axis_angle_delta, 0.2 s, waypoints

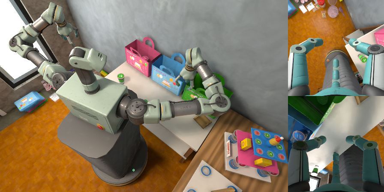R 425 -355 251, 0 -1 -100, -100 9 0, 55, tips 0 -36 147, 31 18 146, -31 18 146. L 371 470 374, 25 19 -95, 94 -27 19, 71, tips 0 44 146, 38 -22 147, -38 -22 146. Base. Camera -254 -392 1033, 51 25 -82, 43 -90 0

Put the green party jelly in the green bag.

right position: -2.9 6.3 -4.4; rotation: 0.28 0.01 0.96 2.5; gripper: 5.5; thumb: 0.0 0.0 0.0; index: 0.0 0.0 0.0; middle: 0.0 0.0 0.0
left position: 0.0 0.0 0.0; rotation: -0.17 -0.27 0.95 0.4; gripper: 7.1; thumb: 0.0 0.0 0.0; index: 0.0 0.0 0.0; middle: 0.0 0.0 0.0
base: 0.0 0.0 0.0
